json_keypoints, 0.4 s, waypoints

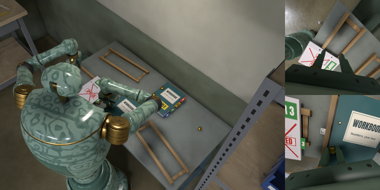R 349 -27 67, 0 0 -100, 3 -100 0, 20. L 484 269 141, 0 0 -100, 100 0 0, 44. Base. Camera -377 -526 1353, 55 21 -81, 37 -93 1
{"right": {"points": [348.3, -27.1, 186.5, 347.9, -6.9, 66.5, 349.3, -47.2, 66.5]}, "left": {"points": [483.6, 269.7, 261.4, 516.2, 269.2, 141.5, 451.7, 269.2, 141.3]}, "base": [0.0, 0.0, 0.000]}

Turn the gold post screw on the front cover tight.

{"right": {"points": [348.0, -27.0, 186.3, 355.9, -20.9, 66.3, 340.4, -33.5, 66.3]}, "left": {"points": [483.4, 269.4, 261.4, 516.0, 268.9, 141.5, 451.6, 268.9, 141.3]}}
